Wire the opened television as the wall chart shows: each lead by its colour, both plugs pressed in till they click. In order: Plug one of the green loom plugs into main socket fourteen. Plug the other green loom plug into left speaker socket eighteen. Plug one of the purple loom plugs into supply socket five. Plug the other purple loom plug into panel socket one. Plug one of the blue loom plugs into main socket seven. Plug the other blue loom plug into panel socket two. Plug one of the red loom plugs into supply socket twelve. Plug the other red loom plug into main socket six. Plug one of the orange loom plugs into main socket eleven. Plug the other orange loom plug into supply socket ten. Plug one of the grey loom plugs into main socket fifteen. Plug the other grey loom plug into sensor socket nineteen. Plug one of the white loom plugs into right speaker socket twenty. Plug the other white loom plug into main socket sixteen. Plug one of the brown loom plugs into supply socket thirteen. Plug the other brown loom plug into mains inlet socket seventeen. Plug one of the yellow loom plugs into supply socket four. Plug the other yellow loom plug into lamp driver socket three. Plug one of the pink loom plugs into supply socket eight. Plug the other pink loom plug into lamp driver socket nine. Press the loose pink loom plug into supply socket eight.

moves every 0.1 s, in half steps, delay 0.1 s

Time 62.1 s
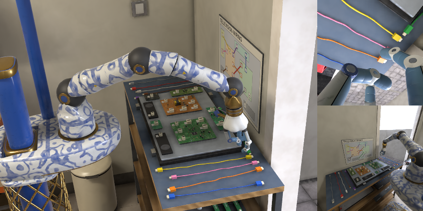C529 R556743590510599502598490520044t500512628i533519651m466520651e473654596

Rt500423508i531518495m470518495
Rt500459495
Rt500485496
Rt500494498m498501499
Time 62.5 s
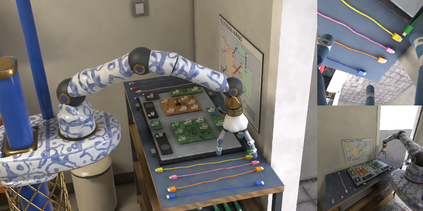C529 R555743590510599502598490519142t500423649i569540647m431540648e473654596

Rt500497499
Rt500504500i499499500m501499500
R503500503t500513500i494496500m506496500
R503500506i490494500m510494500
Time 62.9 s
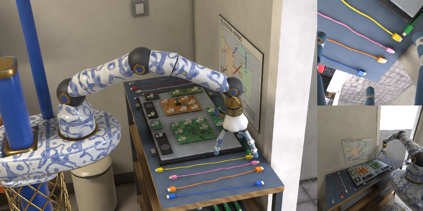C529 R556743590510599502598490519142t500418647i570541647m430541647e473654596

R503502506t500510499i491495499m509495499
R503502506t500506499i492495499m508495499
R502502507t500505499i491495499m509495499
R502500507t500505500i490494500m510494500
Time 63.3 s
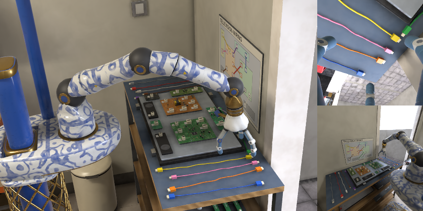C529 R556744592510599502598490519121t500432647i559534647m441534647e473655597

R502500504t500505500i490494500m511494500
R502500504t500506500i489494500m511494500
R503502506t500507500i489494500m511494500
R502502507t500508500i489494499m510494498
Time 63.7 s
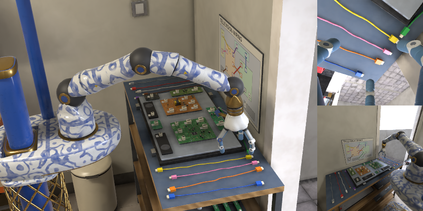C529 R557744593510599502598490519098t500439646i548528647m453528646e474655597

R502502507t500508501i490494495m510494495
R502500504t500509500i490494491m510494491
R502500504t500509500i489494487m511493488
R503502506t500510497i490494490m510494491
